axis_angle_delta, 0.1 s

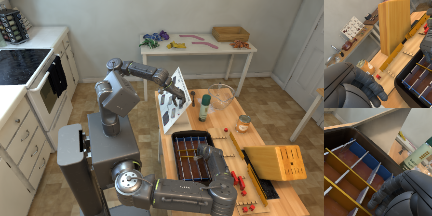R 503 11 959, 2 12 -99, 27 95 13, 8, tips 13 29 105, 20 49 106, 5 49 106, -8 34 55, -18 33 49. L 443 228 1173, 5 -3 -100, -90 43 -6, 9, tips 13 -29 104, 20 -50 106, 5 -50 105, -8 -33 55, -18 -33 50. Base. Camera 41 -575 1894, 27 72 -64, 94 -33 3

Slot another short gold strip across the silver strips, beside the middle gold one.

right position: 0.7 -0.5 4.0; rotation: 0.07 -0.13 -0.99 3.3; gripper: 0.6; thumb: 0.0 0.1 0.0; index: 0.0 0.0 0.0; middle: 0.0 0.0 0.0; ring: 0.0 0.0 0.1; little: 0.0 0.0 0.1
left position: 0.0 0.0 0.0; gripper: 0.9; thumb: 0.0 0.1 0.0; middle: 0.0 0.0 0.0; ring: 0.0 0.0 0.0; little: 0.0 0.0 -0.1
base: 0.0 0.0 0.0
